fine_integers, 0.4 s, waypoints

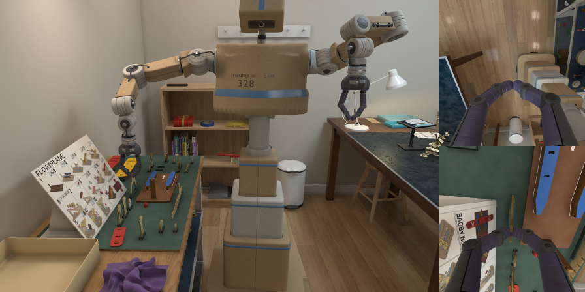R 272 -546 101, 0 -1 -100, -12 99 -1, 0, tips 0 -8 144, 0 5 143. L 347 320 393, 0 0 -100, 0 -100 0, 0, tips 0 9 145, 0 -5 146. Base. Camera 1553 -27 667, -94 -10 -31, -10 99 -1
27247,-54624,10108,-1907,31356,-98,0,0,-830,14359,0,498,14341,34674,32002,39290,-31401,1,39,0,0,880,14515,0,-482,14613,0,0,0

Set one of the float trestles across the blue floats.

27565,-51573,13588,-9202,30089,-120,0,0,1701,12797,0,-2978,11760,34674,32032,39285,-31413,1,20,18,0,762,14393,0,-186,14493,-1,-5,0
